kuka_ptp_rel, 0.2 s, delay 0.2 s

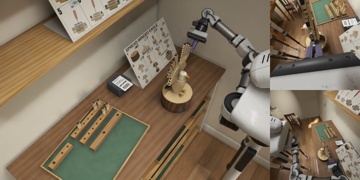R joints 86 98 -78 74 -29 109 95, 625 -269 1166, -5 82 -58, 100 4 -3, 6. Torso joints 672. Base. Camera 183 821 2209, 39 -50 -78, -80 -60 -1

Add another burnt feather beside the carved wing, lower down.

PTP_REL {A1 0.14, A2 -0.19, A3 -0.10, A4 0.66, A5 -0.09, A6 -0.49, A7 0.11}
GRIP(0.0)
